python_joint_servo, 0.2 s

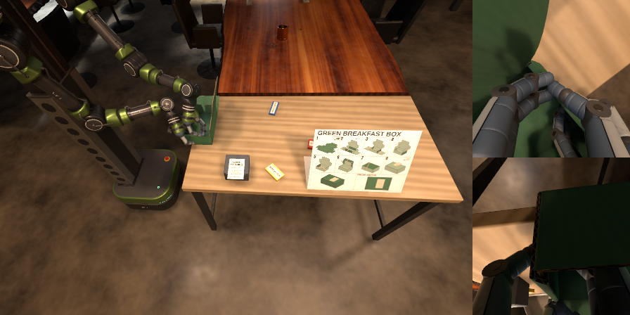R joints -25 6 82 -47 -86 -52, 560 -114 831, 45 0 -89, 1 100 1, 4, tips 0 -12 144, 12 8 142, -12 9 146. L joints -26 33 56 38 -86 61, 618 -119 898, 31 -16 -94, -71 -70 -11, 0, tips 0 4 144, 12 -5 146, -12 -3 144. Torso joints 708. Base. Camera 938 -889 1817, -10 56 -82, 99 8 -7
right.servo_j([-0.437, 0.108, 1.425, -0.813, -1.509, -0.899])
right.gripper.move(0.004)
right.move_thumb(0.000, -0.012, 0.144)
right.move_index(0.012, 0.008, 0.142)
right.move_middle(-0.012, 0.009, 0.146)
left.servo_j([-0.455, 0.578, 0.981, 0.660, -1.506, 1.068])
left.gripper.move(0.000)
left.move_thumb(0.000, 0.004, 0.144)
left.move_index(0.012, -0.005, 0.146)
left.move_middle(-0.012, -0.003, 0.144)
torso.move(0.708)
base.move(0.000, 0.000, 0.000)

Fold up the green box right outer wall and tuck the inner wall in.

right.servo_j([-0.434, 0.113, 1.412, -0.807, -1.507, -0.903])
right.gripper.move(0.000)
right.move_thumb(0.000, 0.001, 0.139)
right.move_index(0.012, -0.009, 0.132)
right.move_middle(-0.012, -0.003, 0.141)
left.servo_j([-0.450, 0.568, 0.930, 0.666, -1.470, 1.032])
left.move_thumb(0.000, 0.003, 0.144)
left.move_middle(-0.012, -0.002, 0.146)
torso.move(0.707)
